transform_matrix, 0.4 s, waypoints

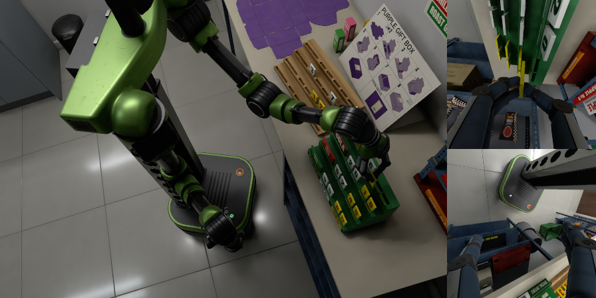R 279 -347 924, -17 46 -87, -52 71 48, 126, tips 0 -75 146, 12 74 147, -12 74 147. L 721 -154 1116, 17 -41 -90, 91 42 -2, 1, tips 0 9 145, 12 -9 146, -12 -8 146. Base. Camera 497 -622 2210, -22 41 -89, 97 19 -15
right matrix: -0.840 -0.516 -0.170 0.279 -0.530 0.709 0.465 -0.347 -0.119 0.480 -0.869 0.924; gripper: 0.126; thumb: 0.000 -0.075 0.146; index: 0.012 0.074 0.147; middle: -0.012 0.074 0.147
left matrix: -0.385 0.907 0.168 0.721 0.809 0.420 -0.412 -0.154 -0.445 -0.023 -0.895 1.116; gripper: 0.001; thumb: 0.000 0.009 0.145; index: 0.012 -0.009 0.146; middle: -0.012 -0.008 0.146
base: 0.000 0.000 0.000

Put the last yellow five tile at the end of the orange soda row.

right matrix: -0.840 -0.516 -0.170 0.279 -0.530 0.710 0.464 -0.346 -0.119 0.479 -0.870 0.925
left matrix: -0.378 0.909 0.174 0.775 0.803 0.415 -0.427 -0.193 -0.460 -0.021 -0.888 1.105; gripper: 0.000; thumb: 0.000 -0.004 0.139; index: 0.012 0.001 0.142; middle: -0.012 0.002 0.142
